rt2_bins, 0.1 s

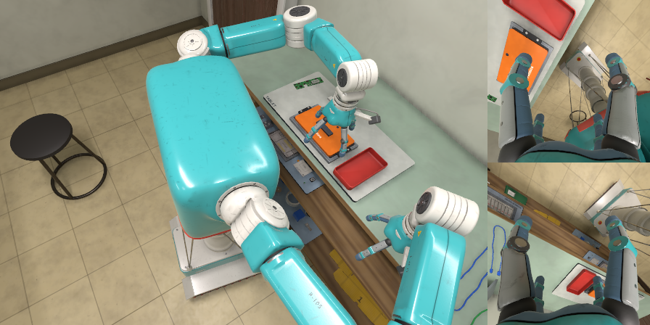R 322 -397 229, 0 0 -100, 0 100 0, 126, tips 0 -73 123, 72 0 123, 0 72 123, -72 0 123. L 349 -63 228, 0 0 -100, 1 -100 0, 126, tips 0 73 123, 73 0 123, 0 -73 123, -73 0 123. Base. Camera -68 -456 889, 19 49 -85, 95 -32 3

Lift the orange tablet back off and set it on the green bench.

0 128 128 128 128 128 128 0 128 128 128 128 128 128 128 128 128 128 128 128 128 128 128 128 128 128 0 128 128 128 128 128 128 128 128 128 128 128 128 132 127 135
